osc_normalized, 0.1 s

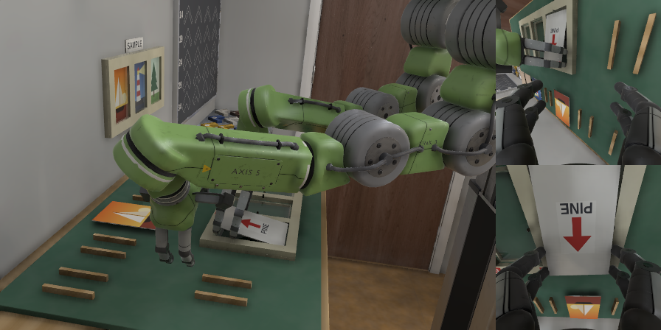R 485 90 54, 17 -5 -98, 3 100 -5, 96, tips 18 -56 147, 18 56 147, -18 56 147, -18 -56 147. L 533 272 121, 0 -67 -74, 0 74 -67, 108, tips 18 62 147, 18 -62 146, -18 -62 147, -18 62 147. Base. Camera 352 924 489, 12 -93 -35, -99 -15 7

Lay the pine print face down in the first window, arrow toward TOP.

[0.000, 0.001, -0.008, 0.000, 0.000, 0.000, -0.29, 0.000, 0.000, 0.000, 0.000, 0.000, 0.000, 0.000, 0.000, 0.000, 0.000, 0.000, 0.000, 0.000, 0.000, 0.000, 0.000, 0.000, 0.000, -0.71, 0.000, 0.000, 0.000, 0.000, 0.000, 0.000, 0.000, 0.000, 0.000, 0.000, 0.000, 0.000, 0.000, 0.000, 0.000]
